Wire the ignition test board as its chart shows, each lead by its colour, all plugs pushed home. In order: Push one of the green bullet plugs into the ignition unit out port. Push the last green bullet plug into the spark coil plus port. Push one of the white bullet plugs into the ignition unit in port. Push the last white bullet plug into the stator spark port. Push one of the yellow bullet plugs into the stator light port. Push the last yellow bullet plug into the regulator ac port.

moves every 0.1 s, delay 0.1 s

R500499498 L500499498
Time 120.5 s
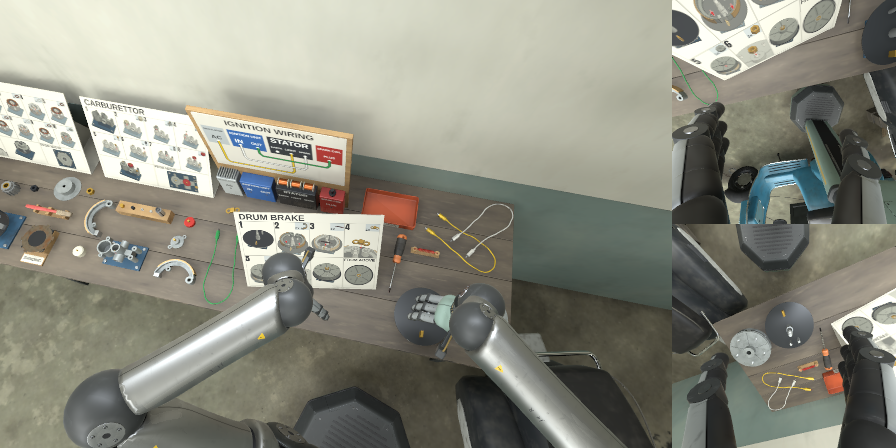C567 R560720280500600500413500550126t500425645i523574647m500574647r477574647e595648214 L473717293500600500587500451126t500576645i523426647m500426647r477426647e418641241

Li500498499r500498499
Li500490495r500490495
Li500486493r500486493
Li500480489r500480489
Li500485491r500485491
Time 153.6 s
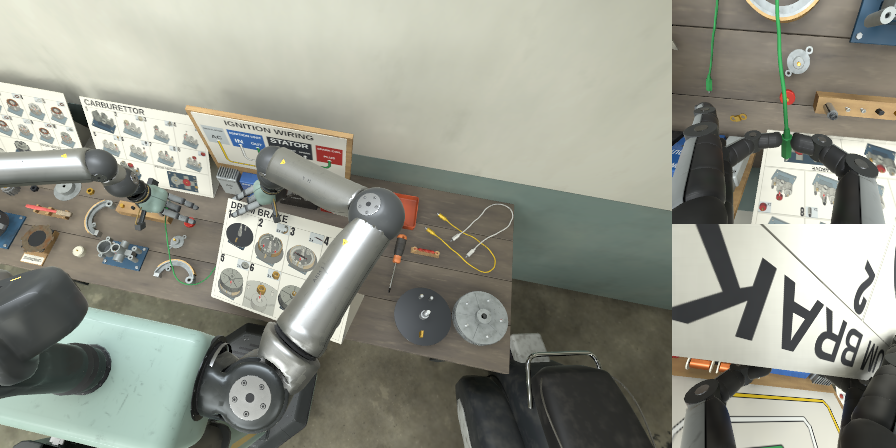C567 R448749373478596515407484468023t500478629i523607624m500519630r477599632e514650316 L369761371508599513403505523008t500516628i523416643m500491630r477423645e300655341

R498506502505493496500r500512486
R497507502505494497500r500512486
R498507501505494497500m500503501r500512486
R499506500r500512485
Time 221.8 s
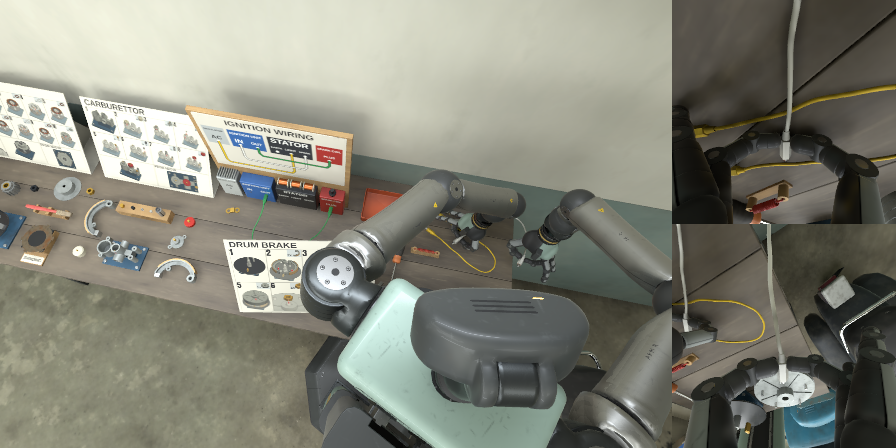C567 R639770332495599485583495444006t500486628i523589640m500509630r477578645e652665279 L604802359484599498549506413008t500515627i523399631m500490629r477400631e555687348

R499491498500503500500 L498493499i500506505r500506505
R498477496500508500500e504484495 L497480499m500513493r500507505
R497461493500515500500e508473489 L496462498500497500500t500491497i500507505m500514493r500506504
R497447491500522500500e508461484 L495446495499494500500t500494498i500506504m500510495
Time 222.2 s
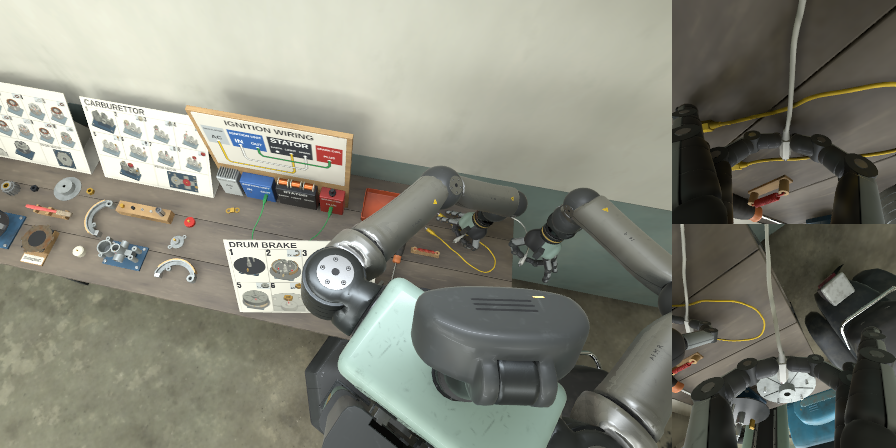C567 R639766332494599485579495439006t500486628i523589640m500509630r477578645e654661277 L604798359484599498549507413007t500515627i523405636m500490629r477408638e554684350

R497440490500528500500e507457481 L493439494499492500500t500495499i500505503m500508496r500504502
R496442490500532500500e506462479 L491439493499490500500t500494497i500505503m500510494r500504502
R496448492499534500500e504467480 L491438493499488500500t500493496i500505503m500512493r500504502e484457513
R497458494499535500500e501472482 L491439492499486500500t500492495i500505503m500513492r500504502e486451507
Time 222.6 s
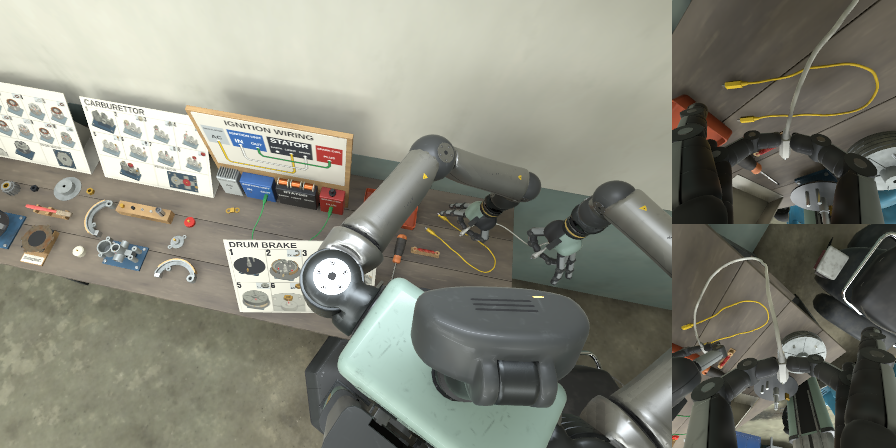C567 R638742328489599489549496413006t500486628i523589640m500509630r477578645e658644268 L601774357485599496559506420007t500515628i523412640m500490630r477414642e546667359

R497465496499536500500e502479483 L490438493499482500500t500491495m500515491r500504502e485448503
R497472496499536501500e505490484 L489439494499478501500r500504502e481455502
R497473497500536501500e505489483 L489442497499472501500t500490495m500515491r500504502e479460501
R497474497500536500500e503488484 L490450499499467500500i500501500e478465501
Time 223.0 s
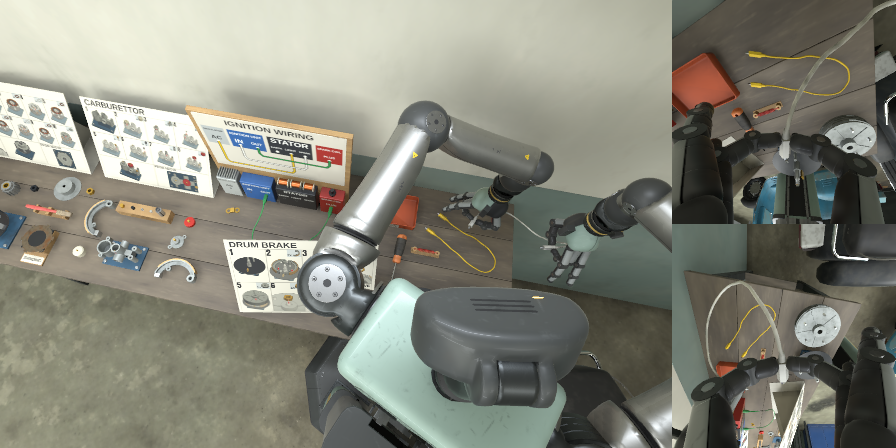C567 R637726327485599496497495400006t500486628i523589640m500509630r477578645e660634259 L597747355487599493578506438006t500515628i523417643m500491630r477419644e537645362

R497474497500536500500e503492486 L490457500499466500500e478474502
R497475498500536500500e501490486 L490463502499465501500i500501500e478479501
R497476498500536500500e499488488 L491467503499464501500i500503501r500501500e478483501
R498477498499535500500e500491490 L492468503499465500500e478486502
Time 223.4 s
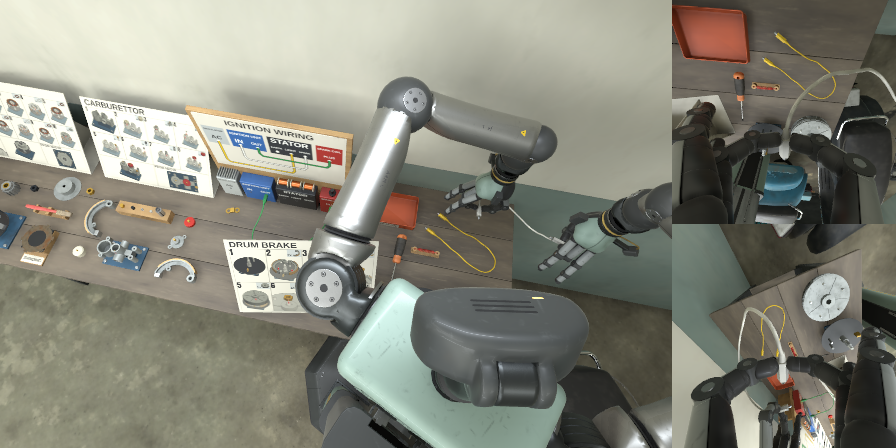C567 R636715326485599505445495416006t500486628i523589640m500509630r477578645e661629250 L593728355493599487599505485006t500514628i523418643m500490630r477421645e526632363

R498478498499536500500e500493492 L492468502499465500500i500504501r500501500e477484501
R498480499500536500500e496488492 L492470501499466501500e479488500
R499479498500536500500e495487493 L493471502499465501500e480491501
R499479498500536500500e493485495 L493475502499465500500e482489499
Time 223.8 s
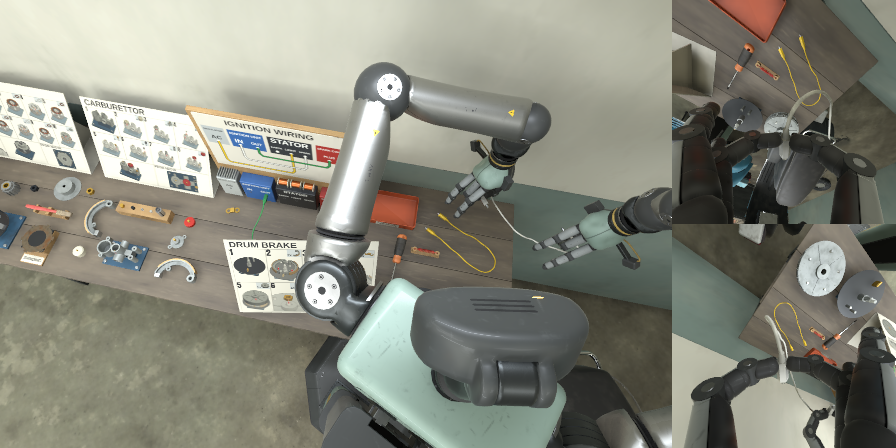C567 R635706326489599512410495457006t500486628i523589640m500509630r477578645e661624245 L591715357501599485593505537006t500514628i523423645m500490630r477423645e515626364

R498480499500536500500e491484496 L495478501500464501500e483491499
R499481498500535500500e491486499 L495482500500465501500e487498501
R499481498500534500500e488483499 L497485501500466501500e488495499
R499481499500532500500e487482501 L498487501499465501500e490492497
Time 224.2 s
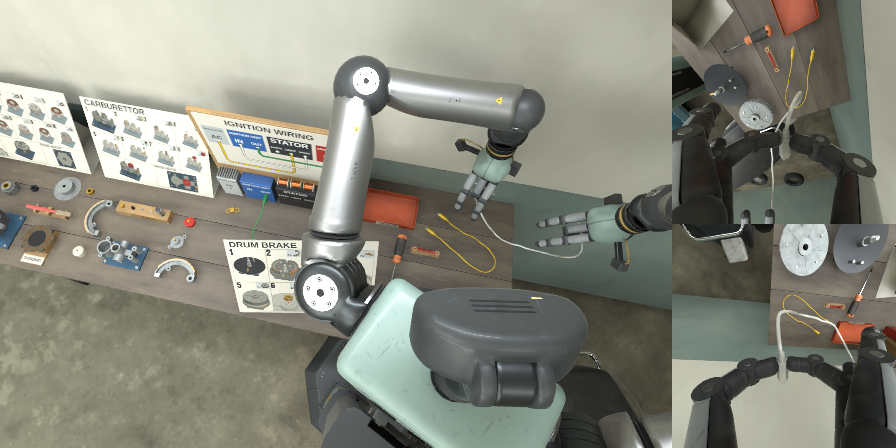C567 R636697325497599516401495509006t500486628i523589640m500509630r477578645e658618242 L589705358509599487561505579006t500514628i523423645m500490630r477423645e506622364

R499485498499526500500e486483501 L497487500499465501500e492495498
R499490498500518500500e489488502 L498487500500465500500e493496499
R500494499500511500500e495495502 L498488500500465500500e495491495
Re498499503 L498487500500465501500e497490494
